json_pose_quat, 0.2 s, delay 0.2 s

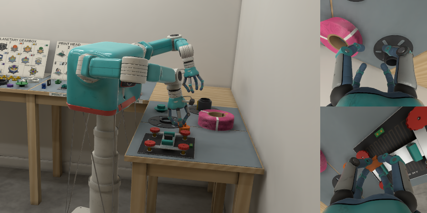R 426 -142 957, 22 10 -97, -92 -32 -24, 14, tips 0 -13 122, 21 0 122, 0 15 122, -23 0 122. L 390 298 1013, 30 2 -95, -95 10 -30, 55, tips 0 34 123, 35 0 124, 0 -35 123, -35 0 123. Base. Camera 772 -1641 1471, -27 92 -28, 95 30 6
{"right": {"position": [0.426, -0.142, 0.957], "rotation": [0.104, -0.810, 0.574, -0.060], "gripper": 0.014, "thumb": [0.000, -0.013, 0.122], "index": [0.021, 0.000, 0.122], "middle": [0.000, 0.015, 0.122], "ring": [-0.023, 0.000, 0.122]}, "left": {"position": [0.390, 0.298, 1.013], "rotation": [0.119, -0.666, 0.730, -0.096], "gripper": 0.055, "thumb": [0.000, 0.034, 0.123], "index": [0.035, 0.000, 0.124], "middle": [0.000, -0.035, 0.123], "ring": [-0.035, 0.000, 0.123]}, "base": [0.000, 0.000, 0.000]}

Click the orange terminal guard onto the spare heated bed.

{"right": {"position": [0.484, -0.173, 0.923], "rotation": [0.019, -0.777, 0.629, -0.011], "gripper": 0.000, "thumb": [0.000, 0.012, 0.104], "index": [-0.014, 0.000, 0.098], "middle": [0.000, -0.020, 0.094], "ring": [0.012, 0.000, 0.099]}, "left": {"ring": [-0.034, 0.000, 0.123]}}
